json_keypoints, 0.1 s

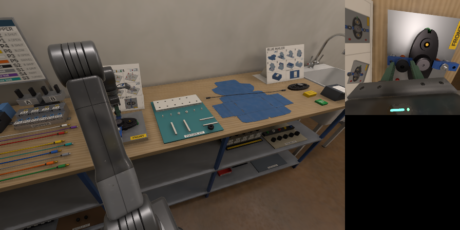R 658 -58 94, 0 -1 -100, -100 -2 0, 42. Camera -91 -38 627, 69 -35 -63, -45 -89 0
{"arm": {"points": [658.2, -57.9, 213.7, 689.5, -57.9, 93.8, 627.4, -59.1, 93.7]}}

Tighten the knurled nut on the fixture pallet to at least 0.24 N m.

{"arm": {"points": [659.3, -58.1, 213.8, 685.1, -42.0, 93.7, 632.2, -74.6, 94.0]}}
